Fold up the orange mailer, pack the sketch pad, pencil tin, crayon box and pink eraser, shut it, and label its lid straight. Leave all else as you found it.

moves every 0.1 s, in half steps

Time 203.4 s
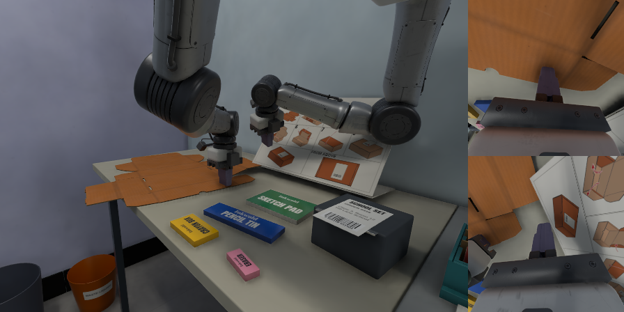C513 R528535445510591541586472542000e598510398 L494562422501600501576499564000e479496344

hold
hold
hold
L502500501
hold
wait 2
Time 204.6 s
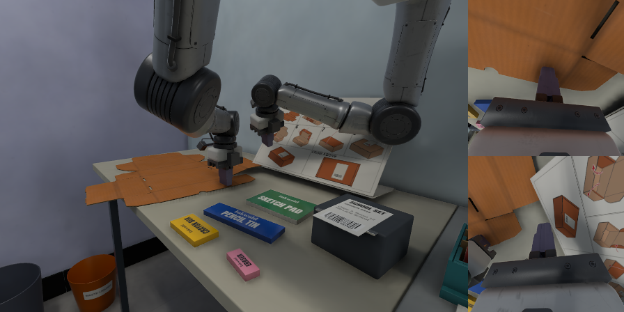C513 R528535445510591541586472542000e598510398 L494562422501600501576498564000e479496344

hold
L500500502
hold
hold
hold
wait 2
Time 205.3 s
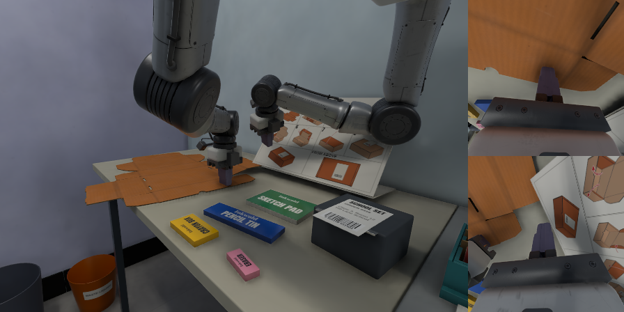C513 R528535445510591541586472542000e598510398 L494562422501600501576498564000e479496344

hold
hold
hold
hold
R500498508502500500500
R498492523506498499500e484504494
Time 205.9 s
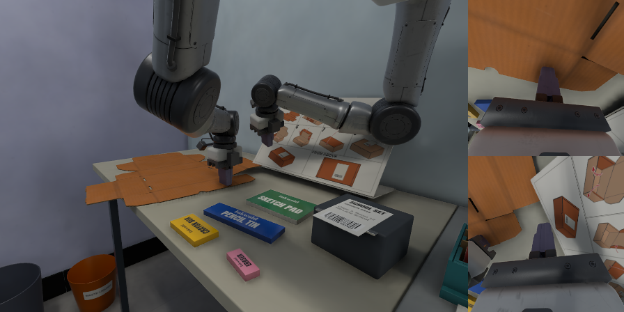C513 R528535446510591541586472542000e598510398 L494562422501600501576498564000e479496344

R493482545511494495500e467508482
R491476564516492490500e448510474
R502500501500500500500
hold
R502500501
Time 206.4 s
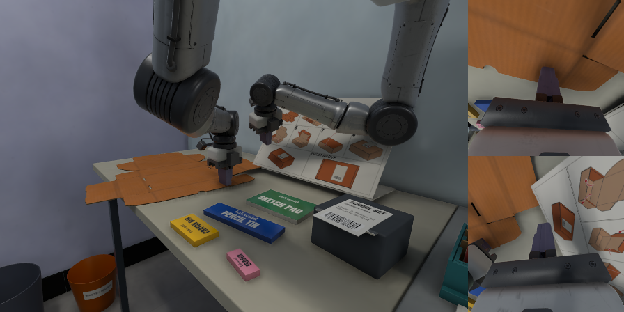C513 R527534448509590543586471542000e596511398 L494562422501600501576499564000e479497344

hold
hold
R502500501
Re492504485
Re488506476
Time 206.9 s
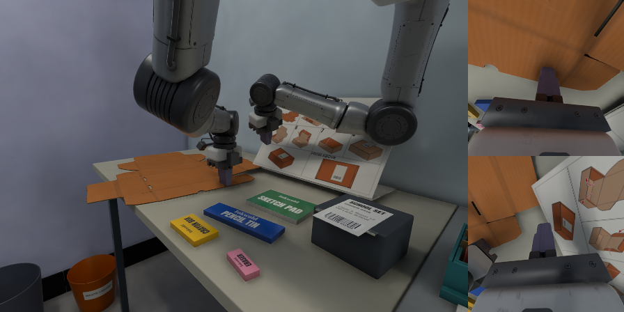C513 R527533448509590543586471542000e596511397 L494562422501600501576499564000e479496344

hold
hold
R502500501
L500500502
hold
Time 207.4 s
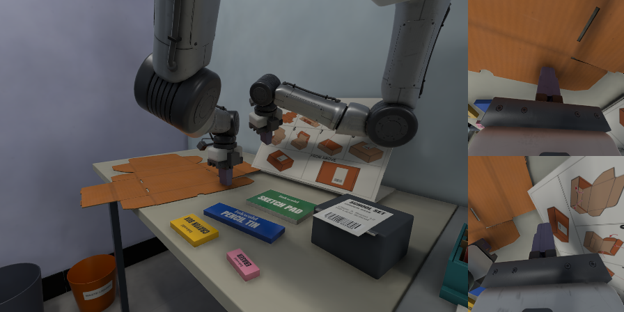C513 R527534448510590542586471542000e594511395 L494562422501600501576499564000e479496344

hold
hold
hold
hold
hold
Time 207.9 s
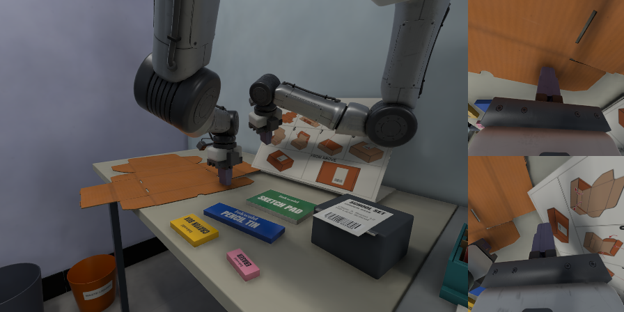C513 R527533448510590543586471542000e594511395 L494562422501600501576499564000e479496344

hold
hold
hold
R500500502
R499496511504498499500e494500500
